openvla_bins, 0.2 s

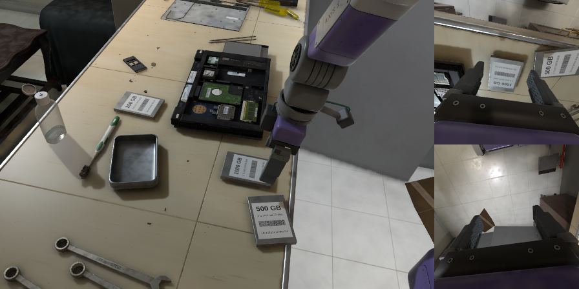R 559 -135 591, -5 70 71, -98 -19 11, 94. L 104 28 690, -20 67 72, -22 68 -70, 82. Camera 553, 5 -70 -71

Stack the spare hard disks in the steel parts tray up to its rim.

128 128 128 128 128 128 255 128 129 129 128 128 128 222
